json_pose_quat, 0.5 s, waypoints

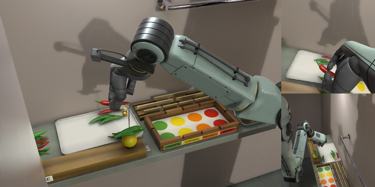R 543 157 843, 16 24 -96, 63 -78 -8, 1, tips 23 42 129, 24 69 131, 8 54 76, -14 51 68. Camera 167 623 1296, 43 -70 -57, -85 -53 1
{"arm": {"position": [0.543, 0.157, 0.843], "rotation": [0.086, -0.935, -0.324, -0.118], "gripper": 0.001, "thumb": [0.023, 0.042, 0.129], "index": [0.024, 0.069, 0.131], "middle": [0.008, 0.054, 0.076], "ring": [-0.014, 0.051, 0.068]}}

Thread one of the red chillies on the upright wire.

{"arm": {"position": [0.509, 0.156, 0.868], "rotation": [0.103, -0.866, -0.478, -0.102], "gripper": 0.000, "thumb": [0.023, 0.048, 0.126], "index": [0.025, 0.063, 0.128], "middle": [0.008, 0.053, 0.076], "ring": [-0.013, 0.051, 0.068]}}
